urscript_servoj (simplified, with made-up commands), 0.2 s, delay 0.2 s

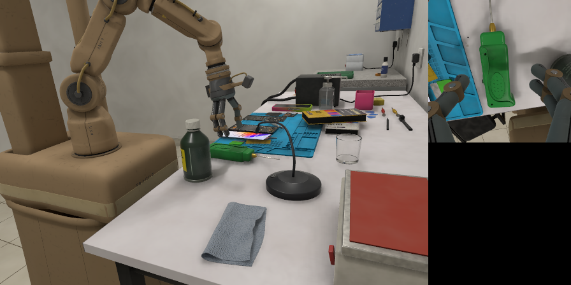R joints -34 23 102 -25 54 125, 360 166 89, 20 -3 -98, -15 -99 0, 66, tips 0 -40 122, 10 40 123, -10 40 123. Torso joints 320. Camera 626 -484 286, -42 85 -32, 91 42 -8
servoj([-0.5927, 0.4053, 1.7806, -0.4424, 0.9471, 2.1855])
rq_move(97)
set_thumb([0.000, -0.040, 0.122])
set_index([0.010, 0.040, 0.123])
set_middle([-0.010, 0.040, 0.123])
set_torso([0.320])

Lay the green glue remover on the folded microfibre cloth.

servoj([-0.6177, 0.4213, 1.8260, -0.4344, 0.8715, 2.2137])
set_thumb([0.000, -0.041, 0.122])
set_middle([-0.010, 0.039, 0.123])
